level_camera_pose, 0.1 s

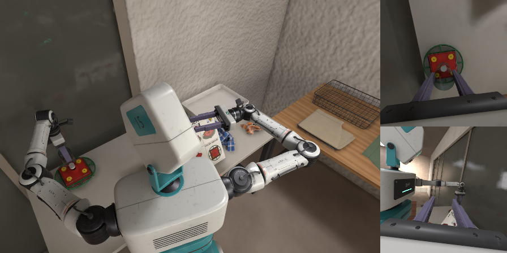R 18 719 766, -95 0 -31, -31 0 95, 55. L -629 957 792, 0 100 0, 63 0 -78, 56. Base. Camera 1120, 0 69 72, 100 0 0
R504680442405500469469500595055 L343739448500600500563500422056 B500500500

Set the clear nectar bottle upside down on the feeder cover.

L343740448500600500563500422046
